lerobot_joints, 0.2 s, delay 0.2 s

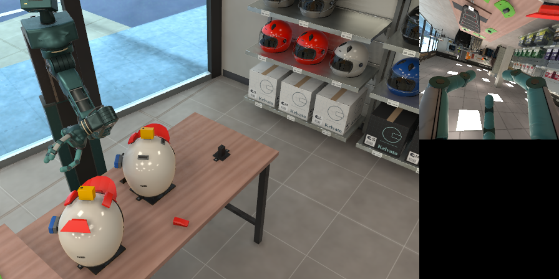R joints -6 53 85 -87 -113 -46, 635 -173 487, 53 -81 -26, 85 49 20, 58, tips 0 -37 152, 32 18 153, -33 19 152. Torso joints 690. Base. Camera 1828 -213 1424, -69 38 -62, 49 87 -1
{"j1.pos": -5.7, "j2.pos": 53.2, "j3.pos": 84.9, "j4.pos": -87.3, "j5.pos": -113.3, "j6.pos": -45.9, "grip.pos": 39, "thumb_x.pos": 0.0, "thumb_y.pos": -37.4, "thumb_z.pos": 152.4, "index_x.pos": 31.8, "index_y.pos": 18.4, "index_z.pos": 152.8, "middle_x.pos": -32.6, "middle_y.pos": 18.8, "middle_z.pos": 152.3, "t1.pos": 690.5, "forward.pos": 0.0, "left.pos": 0.0, "turn_left.pos": 0.0}

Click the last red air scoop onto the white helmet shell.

{"j1.pos": -5.7, "j2.pos": 53.1, "j3.pos": 85.3, "j4.pos": -87.4, "j5.pos": -113.3, "j6.pos": -46.2, "grip.pos": 39, "thumb_x.pos": 0.0, "thumb_y.pos": -37.5, "thumb_z.pos": 152.4, "index_x.pos": 32.1, "index_y.pos": 18.2, "index_z.pos": 152.8, "middle_x.pos": -32.7, "middle_y.pos": 19.0, "middle_z.pos": 152.2, "t1.pos": 690.5, "forward.pos": 117.8, "left.pos": -0.1, "turn_left.pos": -0.1}
